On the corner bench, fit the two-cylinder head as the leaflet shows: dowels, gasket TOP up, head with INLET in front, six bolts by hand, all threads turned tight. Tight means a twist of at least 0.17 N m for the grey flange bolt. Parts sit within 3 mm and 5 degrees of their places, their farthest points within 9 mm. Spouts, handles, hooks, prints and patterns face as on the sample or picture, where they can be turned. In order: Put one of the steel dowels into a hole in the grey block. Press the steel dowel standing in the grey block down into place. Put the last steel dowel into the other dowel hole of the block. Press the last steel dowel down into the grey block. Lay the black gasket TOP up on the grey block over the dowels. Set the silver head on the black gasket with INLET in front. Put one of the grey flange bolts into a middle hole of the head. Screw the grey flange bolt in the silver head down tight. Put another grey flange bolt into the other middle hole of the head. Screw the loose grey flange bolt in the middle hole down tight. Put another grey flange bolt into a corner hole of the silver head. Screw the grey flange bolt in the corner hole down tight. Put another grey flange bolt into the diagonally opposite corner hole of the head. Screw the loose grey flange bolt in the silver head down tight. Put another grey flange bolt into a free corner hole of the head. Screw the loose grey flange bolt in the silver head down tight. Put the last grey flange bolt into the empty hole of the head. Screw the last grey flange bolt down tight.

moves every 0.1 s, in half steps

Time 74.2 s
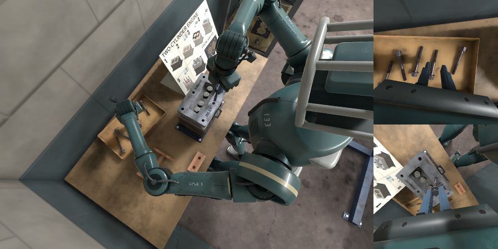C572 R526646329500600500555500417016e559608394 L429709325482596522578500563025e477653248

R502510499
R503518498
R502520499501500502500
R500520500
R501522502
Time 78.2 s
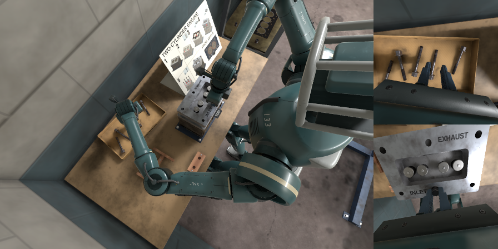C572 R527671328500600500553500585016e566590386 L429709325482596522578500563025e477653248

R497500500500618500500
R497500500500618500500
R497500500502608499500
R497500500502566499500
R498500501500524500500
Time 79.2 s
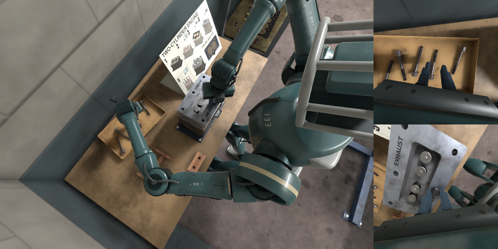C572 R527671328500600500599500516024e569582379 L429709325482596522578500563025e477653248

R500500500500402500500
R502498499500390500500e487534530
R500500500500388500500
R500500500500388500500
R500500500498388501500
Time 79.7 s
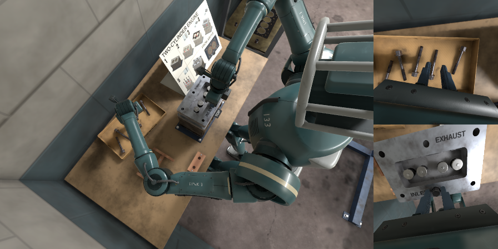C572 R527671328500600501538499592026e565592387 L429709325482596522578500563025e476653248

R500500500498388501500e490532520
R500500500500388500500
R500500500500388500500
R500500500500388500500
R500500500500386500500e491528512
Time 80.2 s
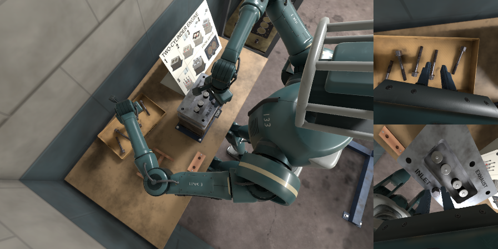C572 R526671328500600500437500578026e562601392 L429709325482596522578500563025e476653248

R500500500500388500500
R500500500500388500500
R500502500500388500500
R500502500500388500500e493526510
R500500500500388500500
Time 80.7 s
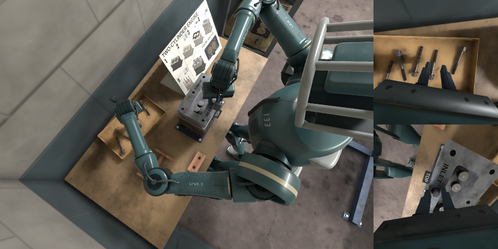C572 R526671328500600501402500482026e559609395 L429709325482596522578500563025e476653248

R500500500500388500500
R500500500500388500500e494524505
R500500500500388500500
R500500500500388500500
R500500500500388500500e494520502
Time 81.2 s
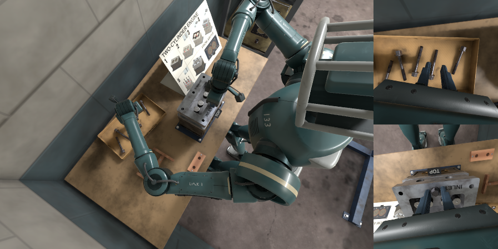C572 R526671328500600501459500409026e557617397 L429709325482596522578500563025e477653248

R500500500500386500500
R500500500500388500500
R500500500500396500500
R500500500500434500500
hold
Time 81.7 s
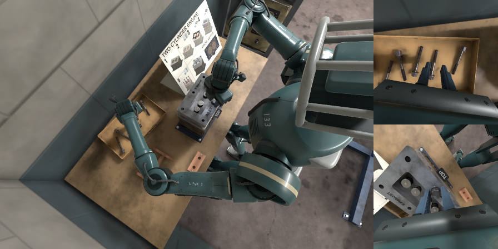C572 R526671328500600500557500418026e556622397 L429709325482596522578500563025e477653248

hold
hold
R500502500502516499474e502490499
R500500500502536499500
R500500500500568500500
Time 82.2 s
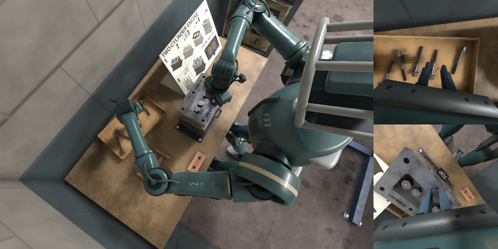C572 R526672328500600501547501412016e556621397 L429709325482596522578500563025e476653248

R502498499498598501500
R502498499500612500500
R500498497500614500500e506474498
R500498497500614500500
R500500497500614500500
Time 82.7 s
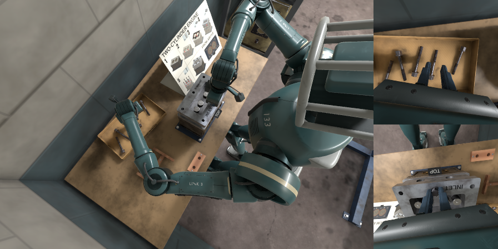C572 R526672328500600500449501414016e558615396 L429709325482596522578500563025e476653248

R500500497500614500500e508470494
R500500497500614500500
R500500497500614500500
R500500497500614500500
R499500496500614500500e507468490
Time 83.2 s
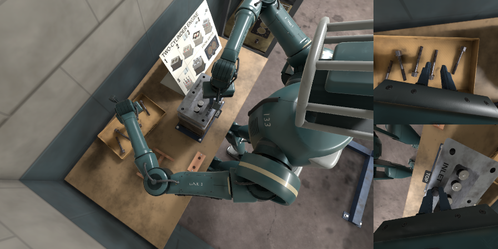C572 R527672328500600500400500505016e560608395 L429709325482596522578500563025e477653248

R499500496500614500500
R499500496500614500500
R499500496500614500500
R498500497500614500500e511464484
R498500497500614500500
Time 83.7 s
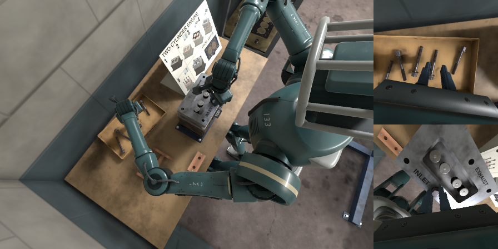C572 R527672328500600500459500591016e563599392 L429709325482596522578500563025e477653248

R498500497500614500500
R498500497500614500500e512462476
R498500497500614500500
R499500498500614500500
R499500498500614500500
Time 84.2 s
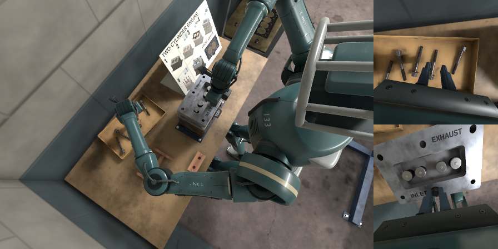C572 R527672328499600500562500579016e566589386 L429709325482596522578500563025e476653248

R499500498499614498500
R499500498499614498500e514458462
R499500498500606500500
R499500498500566500500
hold
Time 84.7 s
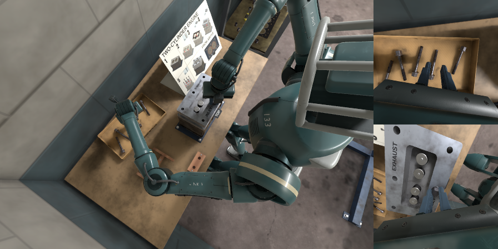C572 R527672328500600501600500497016e570580377 L429709325482596522578500563025e477653248

hold
hold
R500500500500484500510
R500500500500462500500
R500500500499430498500
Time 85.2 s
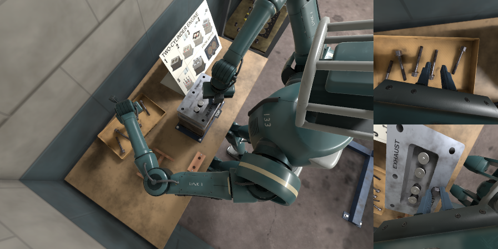C572 R527672328499600501600500509026e569581378 L429709325482596522578500563025e477653248

R500500500500402500500
R500500500500390500500
R501500502500386500500
R500500500500386500500
R500500500500386500500
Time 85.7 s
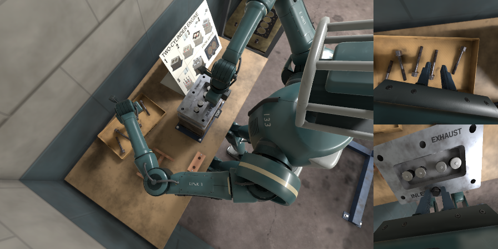C572 R527672328500600500544500590026e565592388 L429709325482596522578500563025e477653248

R500500500500386500500e490532520
R500500500500388500500
R500500500500386500500
R500500500500386500500
R500500500500386500500e492528513
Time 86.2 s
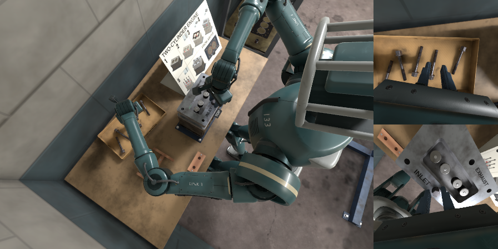C572 R527672328500600501450499586026e562602393 L429709325482596522578500563025e477653248

R500500500500386500500
R500500500500386500500
R498502501500386500500e493528510
R500502500500386500500
R500500500500386500500
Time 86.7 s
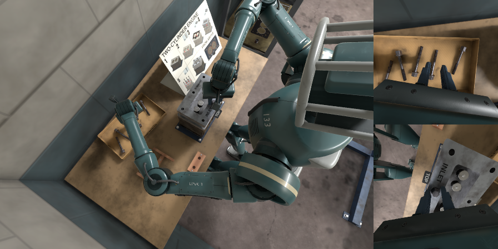C572 R526672328499600501401500485026e559610395 L429709325482596522578500563025e476653248

R500500500499386498500e494526509
R500500500500386500500
R500500500500386500500
R500500500500386500500
R500500500500386500500e495520504
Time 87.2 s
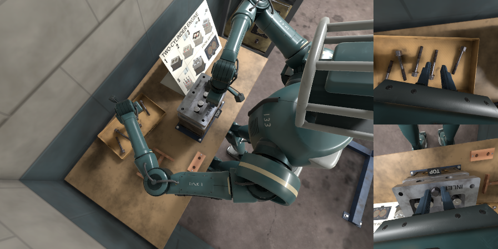C572 R526672328500600500468500405026e557617397 L429709325482596522578500563025e476653248

R502500499500386500500
R500500500500386500500
R500500500500394500500e496516501
R500500500500436500500
R500500500500478500500
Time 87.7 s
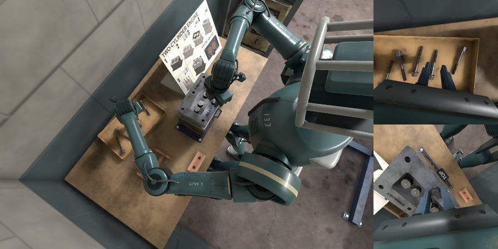C572 R527672328500600500557500418026e556622397 L429709325482596522578500563025e477653248

hold
hold
R500500500500516500474
R500500500500538500500
R500500500500570500500
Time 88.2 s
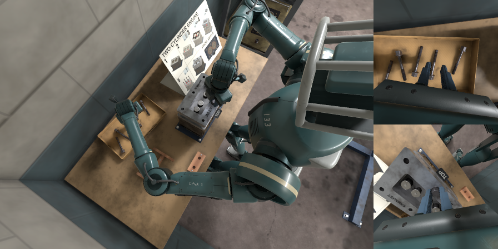C572 R527672328500600500547500412017e556621397 L429709325482596522578500563025e477653248

R502500499500598500500
R502500499500610500500e506472495
R502500499500614500500
R502500499500616500500
R502500499502614499500
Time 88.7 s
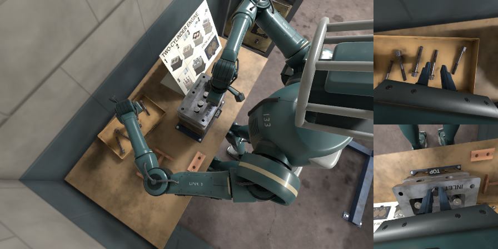C572 R526672328500600500449500414016e558615397 L429709325482596522578500563025e476653248

R502500499502614499500
R500500497500614500500e506470491
R500500497500614500500
R500500497500614500500
R500500497500614500500
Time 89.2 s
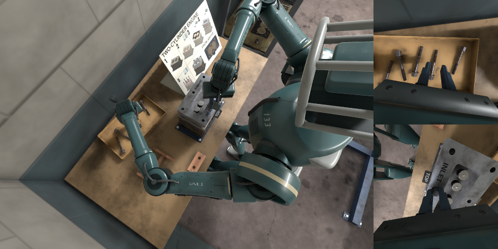C572 R527672328500600501400500506016e560608395 L429709325482596522578500563025e477653248

R500500497500614500500e507470490
R500500497500614500500
R500500497500614500500
R499502498500614500500e511466484
R499502498500614500500
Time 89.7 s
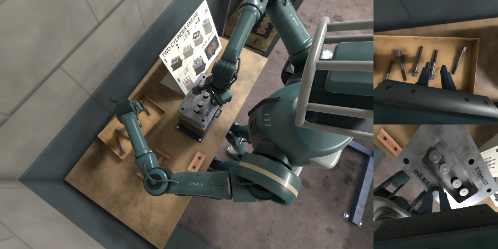C572 R527672328500600501459499591016e562600392 L429709325482596522578500563025e477653248

R499502498500614500500
R499502498500614500500
R499502498500614500500e512462476
R499502498500614500500
R499502498500614500500
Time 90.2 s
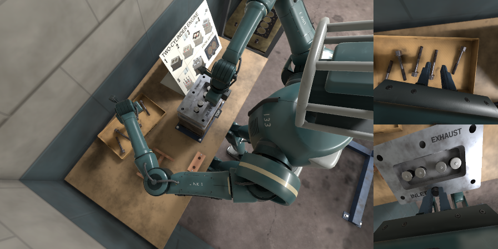C572 R527672328500600501553500585016e566590386 L429709325482596522578500563025e476653248

R499502498500614500500
R499502498500614500500
R499502498500606500500
R500502500500564500500
R500502500500522500500
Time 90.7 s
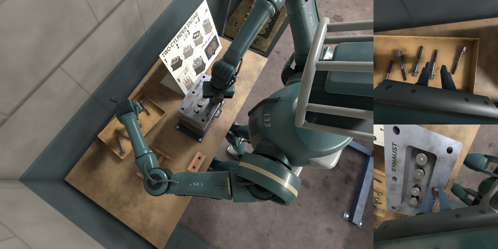C572 R527672328500600500600500497016e569582379 L429709325482596522578500563025e476653248

hold
hold
R500502500500484500510
R500502500500462500500
R500500500500428500500
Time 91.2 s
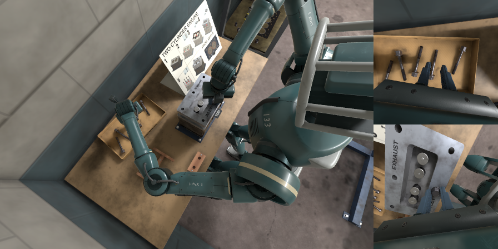C572 R527672328500600500600500508026e569583380 L429709325482596522578500563025e476653248

R500498500500400500500e486530528
R500500500500388500500
R500500500500386500500
R500500500500386500500
R500500500500386500500e488534521
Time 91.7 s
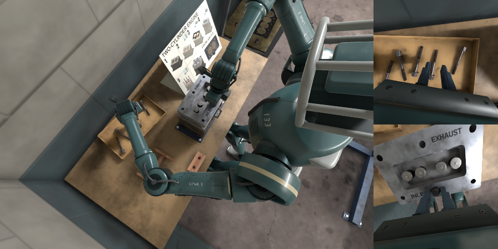C572 R527672328500600501554499584026e565593388 L429709325482596522578500563025e477653248

R500500500498386501500
R500500500498386501500
R500502500500386500500
R500500500500386500500e490530513
R500500500500386500500
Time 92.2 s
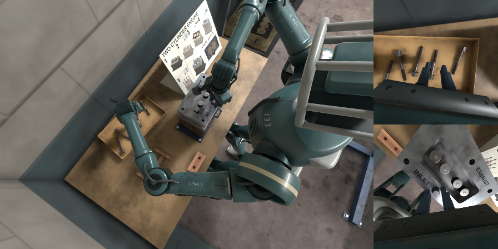C572 R527672328500600500441500581026e562602393 L429709325482596522578500563025e477653248

R500500500500386500500
R500500500500384500500e492526509
R500500500500386500500
R500502500500386500500
R500500500500384500500
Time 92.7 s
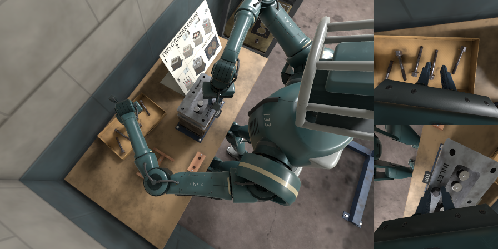C572 R527672328500600500401500484026e559611396 L429709325482596522578500563025e477653248

R500500500500386500500e494520502
R500500500500386500500
R500500500500386500500
R500500500500386500500
R500500500500384500500e494520502
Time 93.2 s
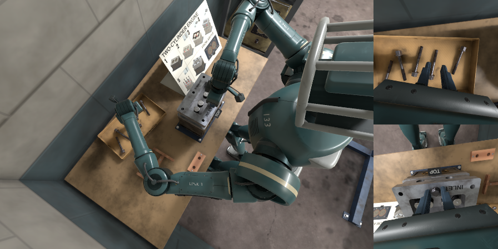C572 R527672328500600500469500405026e557618397 L429709325482596522578500563025e477653248

R500500500500386500500
R500502500500386500500
R500502500500394500500
R500500500500434500500
R500500500500478500500
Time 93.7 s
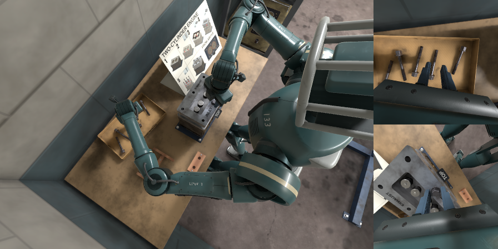C572 R527672328500600500558500419026e556623397 L429709325482596522578500563025e477653248

R500500500500496500500
hold
hold
R500500500500516500474 L498514501
R500500500500538500500e503484498 L498528501500502500500
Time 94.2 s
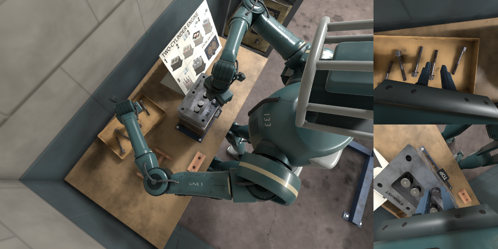C572 R527672328500600500556500417024e556623397 L429710325482596522578500563025e477654249

R500500500500570500500 L497532500
R500498500500598500500 L497532500501502502500
R500500500500610500500 L500532500
R500500500500614500500 L500530500
R500500500500614500500e506472495 L500530500
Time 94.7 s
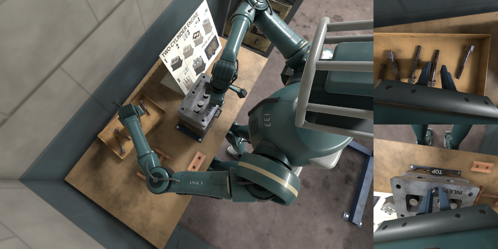C572 R527672328500600500470500404016e557618397 L429719325482596523579500561025e478658249

R500500500500614500500 L500526500
R500500500500616500500 L500514500
R500500500500616500500
R500500500500614500500e507472492
R500500500500614500500
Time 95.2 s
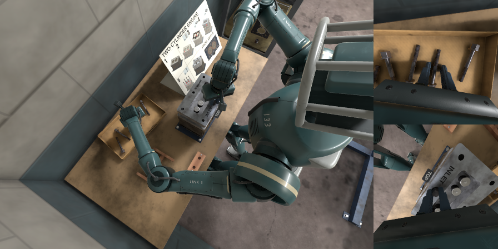C572 R527672328500600500401500483016e559611396 L429722325482596523579500561025e478659250

R500500500500614500500
R500500500500614500500e507470490
R500500500500614500500
R500500500500614500500
R500500500500614500500e509468486
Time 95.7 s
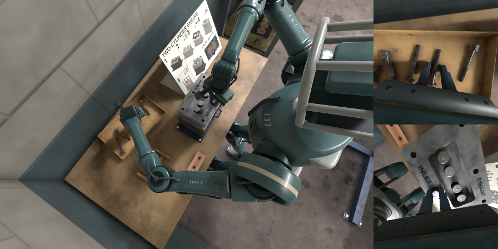C572 R527672328500600501440499580016e561603393 L429722325482596523579500561025e478659250

R502500499500614500500
R502500499500614500500
R502500499500614500500e511464482
R500500500500614500500
R500500500500614500500
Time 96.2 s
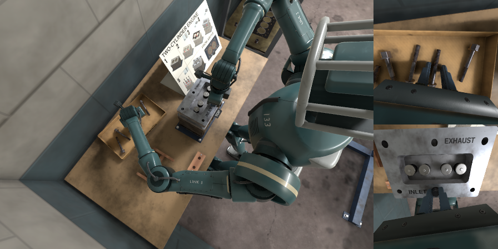C572 R527672328500600501543500590016e564593388 L429722325482596523579500561025e478659250

R500500500500614500500
R502500499500614500500e516460468
R500500497500614500500
R499500498500606500500
R500500500500566500500
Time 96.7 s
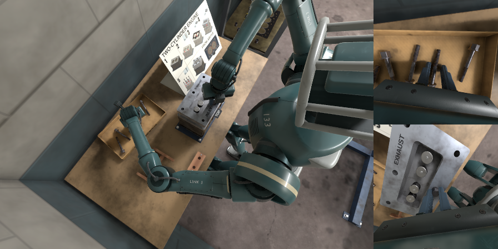C572 R527672328500600501600500507016e568583380 L429722326482596523579500561025e478659250

R500500500500526500500
hold
hold
L500500500500500500475
hold
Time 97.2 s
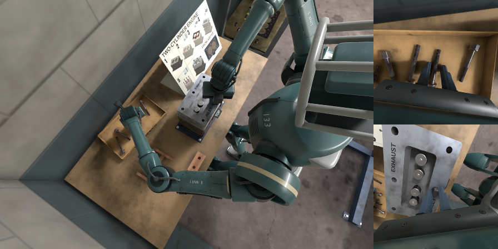C572 R527672328500600501600500498016e569582379 L429722325482596523579500561022e478659250

hold
R500500500 L500502500
hold
hold
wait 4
L500496500
